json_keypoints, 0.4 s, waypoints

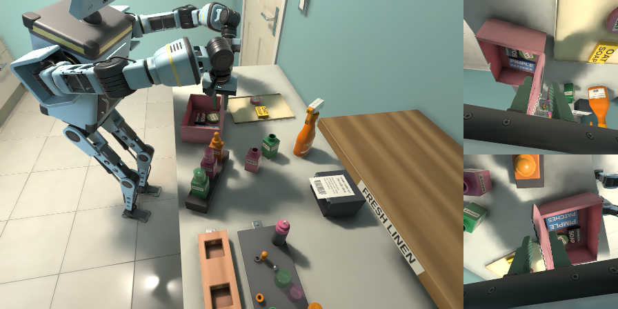R 638 -210 216, -2 18 -98, -100 -8 1, 27. L 604 107 202, 6 -58 -81, 99 12 -1, 28. Base. Camera 782 -944 735, -9 69 -72, 98 17 4
{"right": {"points": [641.1, -231.3, 334.2, 661.8, -208.3, 215.9, 614.8, -212.0, 216.3]}, "left": {"points": [596.7, 176.8, 299.4, 628.2, 110.4, 201.5, 580.2, 104.5, 202.0]}, "base": [0.0, 0.0, 0.000]}

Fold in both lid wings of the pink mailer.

{"right": {"points": [641.0, -230.8, 331.1, 648.4, -208.7, 213.0, 628.2, -210.3, 213.2]}, "left": {"points": [596.2, 174.4, 297.3, 613.9, 106.2, 199.7, 593.8, 103.7, 199.8]}, "base": [0.0, 0.1, 0.000]}
